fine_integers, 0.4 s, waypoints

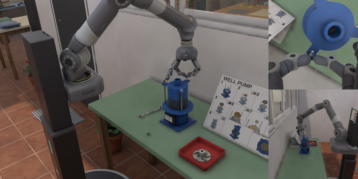R 584 -221 264, 0 0 -100, -64 77 0, 6, tips 0 -18 158, 30 99 175, 0 11 160, -30 95 176. Camera -330 -1245 891, 44 78 -45, 85 -53 -8
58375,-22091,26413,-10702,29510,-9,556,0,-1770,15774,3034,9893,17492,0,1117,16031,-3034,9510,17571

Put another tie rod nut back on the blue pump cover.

58361,-22083,25321,-10125,29720,3,0,0,-1416,15590,3034,9934,17482,0,536,15738,-3034,9570,17512
